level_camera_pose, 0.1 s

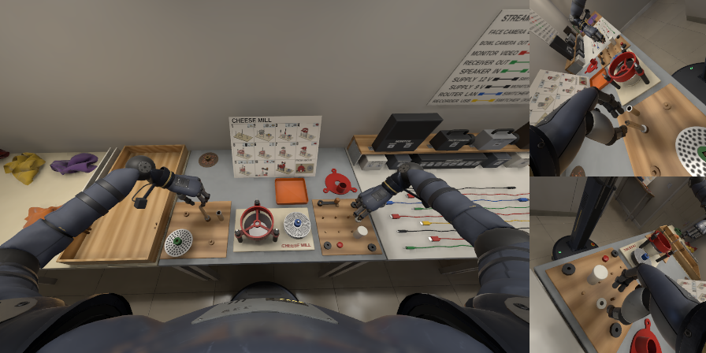R 401 688 310, -1 100 0, -90 -1 -44, 34, tips 15 22 124, 24 71 126, 6 71 125, -10 40 66, -21 39 59. L -251 608 317, 0 100 0, -100 0 -4, 22, tips 15 -29 124, 23 -65 126, 6 -65 126, -10 -40 66, -22 -39 60. Base. Head 0 54. Camera 1625, 0 81 58, 100 0 0
R600672327499600500410499456034t500500500i500500500m500500500r500500500l500500500 L437652329500600500400500496022t500500500i500500500m500500500r500500500l500500500 B500500500 E500500

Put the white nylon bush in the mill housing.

R602677328499600501410500457034r500501499 Li501500500l500500501
